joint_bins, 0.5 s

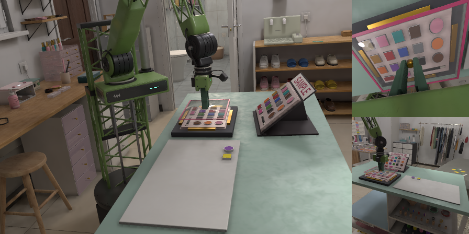R joints -11 37 120 0 24 -39, 725 133 60, 0 0 -100, 78 -63 0, 15. Torso joints 648. Base. Camera 1817 -479 495, -86 38 -34, 43 90 -10

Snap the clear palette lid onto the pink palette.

127 129 129 128 125 129 0 128 128 128 128
